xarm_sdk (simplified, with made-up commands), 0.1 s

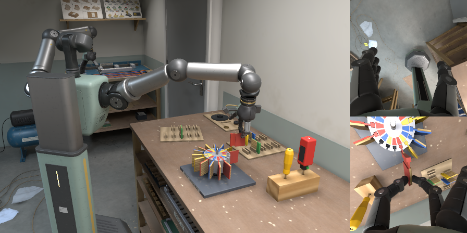R -33 -833 194, 19 7 -98, 91 36 20, 3, tips 0 -9 144, 23 104 128, 0 12 147, -23 104 128. L 605 235 278, 1 0 -100, 0 -100 0, 126, tips 0 76 145, 23 -74 147, 0 -74 147, -23 -74 147. Base. Camera -1156 -840 678, 91 24 -35, 25 -97 -1
right.set_servo_cartesian([-32.7, -833.2, 193.8, 168.2, 0.3, 111.3])
right.set_gripper_position(17)
right.move_thumb(0.0, -8.5, 144.3)
right.move_index(23.0, 103.8, 128.0)
right.move_middle(0.0, 11.7, 146.8)
right.move_ring(-23.0, 103.8, 128.0)
left.set_servo_cartesian([604.7, 235.1, 277.7, -180.0, -0.4, 0.0])
left.set_gripper_position(850)
left.move_thumb(0.0, 75.7, 144.9)
left.move_index(23.0, -74.1, 146.5)
left.move_middle(0.0, -74.1, 146.5)
left.move_ring(-23.0, -74.1, 146.5)
base.move(0.0, 0.0, 0.0)

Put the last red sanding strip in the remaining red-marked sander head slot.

right.set_servo_cartesian([-60.7, -829.1, 188.6, 168.7, -0.1, 104.6])
right.set_gripper_position(0)
right.move_thumb(0.0, 3.3, 138.2)
right.move_index(23.0, 103.4, 128.4)
right.move_middle(0.0, -3.0, 140.7)
right.move_ring(-23.0, 103.4, 128.4)
left.set_servo_cartesian([604.8, 235.1, 277.8, -180.0, -0.4, 0.0])
base.move(-0.1, 0.0, 0.0)
